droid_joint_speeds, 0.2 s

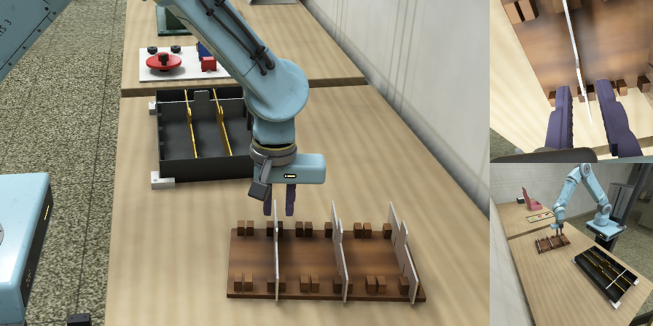R joints 16 38 17 105 -28 46 -82, 562 -32 107, 0 0 -100, 99 -15 0, 22. Torso joints 538. Base. Camera 418 -812 635, 11 86 -49, 99 -13 1

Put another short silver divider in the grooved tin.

[0.00, 0.00, 0.00, 0.00, 0.00, 0.00, 0.00, 0.69, 0.000, 0.000, 0.000, 0.00]
